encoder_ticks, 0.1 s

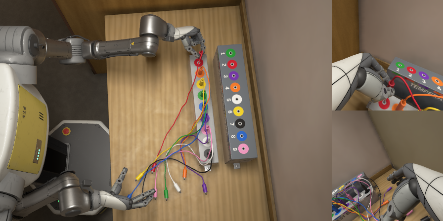R joints -29 9 -36 139 -28 -46 90, 407 -112 213, 54 67 -50, 78 -63 0, 104, tips 9 -10 133, 25 112 135, 7 113 135, -11 113 131. L joints 3 21 4 113 16 -62 69, 623 387 180, 49 -51 -70, -70 -72 3, 2, tips 16 -38 135, 18 -64 136, 7 -49 68, -11 -47 60. Torso joints 855. Base. Camera 512 -169 1460, -1 24 -97, 100 2 -1
1714,2150,1633,3630,1732,1526,3077,104,9,-10,133,25,112,135,7,113,135,-11,113,131,2086,2284,2095,3338,2227,1339,2828,2,16,-38,135,18,-64,136,7,-49,68,-11,-47,60,855,0,0,2048

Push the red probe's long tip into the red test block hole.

1714,2150,1633,3629,1732,1526,3077,104,9,-10,133,25,112,135,7,113,135,-11,113,131,2081,2277,2093,3320,2224,1363,2820,0,18,-59,128,20,-43,128,7,-48,68,-11,-46,60,855,0,0,2048
